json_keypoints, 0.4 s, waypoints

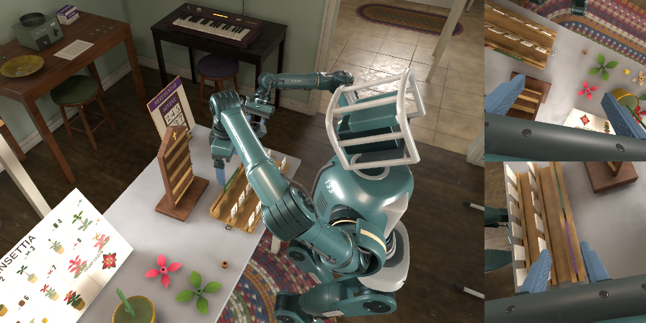R 436 -292 936, 11 57 -82, 98 -18 0, 43. L 403 107 1170, 0 0 -100, 0 100 0, 110. Base. Camera 179 733 1893, 19 -66 -73, -96 -28 0
{"right": {"points": [422.9, -360.4, 1033.6, 405.2, -286.5, 935.6, 466.7, -297.9, 935.9]}, "left": {"points": [402.6, 107.1, 1290.2, 402.6, 171.9, 1170.1, 402.7, 41.9, 1170.3]}, "base": [0.0, 0.0, 0.000]}

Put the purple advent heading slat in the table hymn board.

{"right": {"points": [425.2, -363.4, 971.0, 418.5, -291.8, 872.8, 457.9, -299.2, 872.9]}, "left": {"points": [402.5, 106.9, 1290.2, 402.6, 171.7, 1170.1, 402.7, 41.7, 1170.3]}, "base": [-0.1, 0.0, 0.000]}
